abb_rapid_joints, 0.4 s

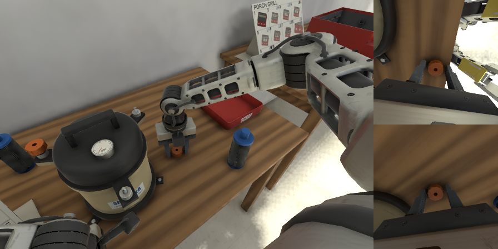R joints 83 39 -111 94 -98 66 -109, 448 -188 19, 0 0 -100, -24 -97 0, 48. L joints 77 27 -116 130 60 -74 20, 237 79 20, 0 0 -100, -100 0 0, 48. Torso joints 371. Base. Camera 112 -39 507, 62 -34 -70, -48 -88 0
T_ROB_R: MoveAbsJ [83.1,39.2,-110.5,93.7,-97.6,65.8,-108.8], vmax, fine, tool0;
T_ROB_R: g_MoveTo 47.9;
T_ROB_L: MoveAbsJ [77.4,27.0,-116.3,130.2,59.6,-74.4,20.3], vmax, fine, tool0;
T_ROB_L: g_MoveTo 48.0;
Set_torso [371.3];
Set_base [0.0,0.0,0.0];

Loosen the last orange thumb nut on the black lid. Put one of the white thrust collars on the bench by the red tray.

T_ROB_R: MoveAbsJ [92.2,41.6,-107.9,99.0,-91.1,73.5,-105.3], vmax, fine, tool0;
T_ROB_L: MoveAbsJ [90.1,32.3,-111.1,134.3,75.3,-75.4,-4.8], vmax, fine, tool0;
Set_base [0.1,0.0,0.0];
